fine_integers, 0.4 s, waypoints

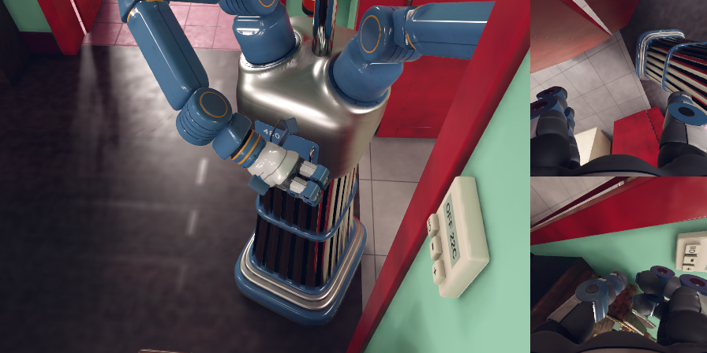R 466 190 1412, -7 85 -52, 23 52 82, 6, tips 0 -1 114, 15 28 95, -15 27 95. L 120 445 1086, 0 0 -100, 0 -100 0, 115, tips 0 72 116, 15 -71 117, -15 -71 117. Camera 872 340 2105, -48 -28 -83, -47 88 -3
46582,19007,141217,-2587,-25826,-14392,619,0,-115,11394,1513,2779,9536,-1528,2748,9536,11986,44460,108598,-31415,-2,5,11460,0,7198,11557,1518,-7068,11728,-1522,-7068,11728

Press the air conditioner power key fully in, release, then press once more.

51874,28796,147490,-3215,-22966,-17893,603,0,-70,11377,1518,2789,9528,-1529,2719,9560,11974,44440,108597,-31417,-3,11,11460,0,7198,11557,1518,-7068,11728,-1522,-7068,11728
